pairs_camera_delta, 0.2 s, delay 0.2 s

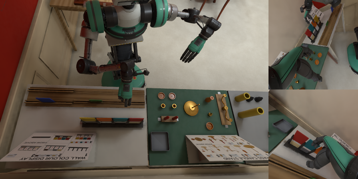R -41 54 867, -11 42 90, -2 91 -42, 59, tips 15 9 125, 24 84 126, 7 84 126, -10 40 66, -22 39 60. L 347 -236 959, -11 35 93, 63 -70 34, 90, tips 15 6 125, 21 -99 125, 4 -99 125, -12 -100 122, -28 -100 105. Base. Camera 1083, 10 -35 -93

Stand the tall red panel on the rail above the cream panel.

R: position x=-5 y=-9 z=+1 rotation rx=+0.7 ry=-0.3 rz=+0.2 grip=-1 thumb thumb_x=+0 thumb_y=+0 thumb_z=+0 index index_x=+0 index_y=+0 index_z=+0 middle middle_x=+0 middle_y=+0 middle_z=+0 ring ring_x=+0 ring_y=+0 ring_z=+0 little little_x=+0 little_y=+0 little_z=+0 | L: position x=+0 y=+0 z=+0 grip=+1 thumb thumb_x=+0 thumb_y=+0 thumb_z=+0 index index_x=+0 index_y=+0 index_z=+0 middle middle_x=+0 middle_y=+0 middle_z=+0 ring ring_x=+0 ring_y=+0 ring_z=+0 little little_x=+0 little_y=+0 little_z=+0 | base forward=+0 left=+0 turn_left=+0.0
